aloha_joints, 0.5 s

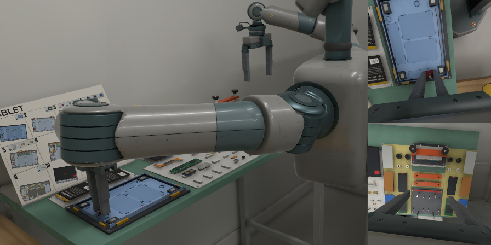R joints 120 72 -98 99 -77 108 44, 512 -510 202, 0 0 -100, -25 -97 0, 128. L joints 111 63 -115 112 -84 81 -55, 538 395 28, 0 0 -100, -98 18 0, 25. Torso joints 604. Base. Camera -238 1055 548, 57 -77 -29, -82 -57 -8
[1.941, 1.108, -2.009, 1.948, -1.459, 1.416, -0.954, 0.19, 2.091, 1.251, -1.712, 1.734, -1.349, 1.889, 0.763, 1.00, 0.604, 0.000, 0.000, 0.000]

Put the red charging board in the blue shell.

[1.917, 1.106, -2.013, 1.951, -1.478, 1.395, -0.947, 0.11, 2.091, 1.252, -1.712, 1.735, -1.349, 1.889, 0.763, 1.00, 0.604, 0.000, 0.000, 0.000]
